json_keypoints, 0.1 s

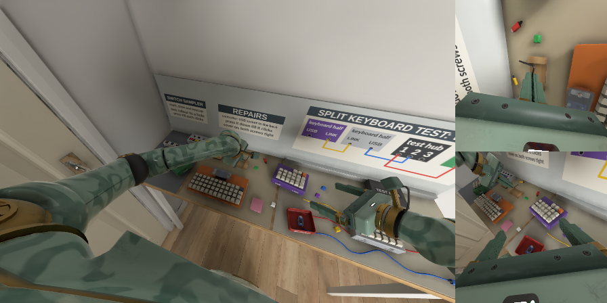R 423 -178 174, 51 64 -58, 78 -62 0, 110. L 557 132 74, 51 -11 -85, -82 24 -52, 2. Base. Head 21 47. Camera 117 28 598, 64 24 -73, 36 -93 0
{"right": {"points": [361.7, -254.6, 243.1, 372.0, -137.5, 173.9, 473.4, -218.1, 173.9]}, "left": {"points": [495.5, 145.4, 176.6, 547.8, 134.7, 68.6, 565.9, 129.5, 80.1]}, "base": [0.0, 0.0, 0.000], "head": [0.363, 0.821]}

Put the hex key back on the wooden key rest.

{"right": {"points": [361.7, -254.5, 242.9, 371.9, -137.4, 173.7, 473.4, -217.9, 173.7]}, "left": {"points": [504.1, 142.5, 163.1, 554.0, 131.9, 54.0, 571.7, 131.5, 64.1]}, "base": [0.0, -0.1, 0.000], "head": [0.362, 0.821]}
